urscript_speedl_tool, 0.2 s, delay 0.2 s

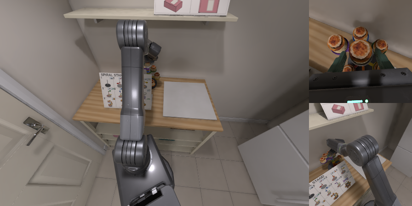R -59 479 875, -28 74 61, 91 0 41, 69. Base. Head -24 50. Camera 1578, 0 77 64, 100 0 0

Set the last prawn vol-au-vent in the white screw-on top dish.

speedl(in_tool([-0.054, -0.034, -0.195, 0.00, 0.00, 0.00]), a=5)
rq_move(94)
set_base([0.000, 0.000, 0.00])
set_head([0.00, 0.00])
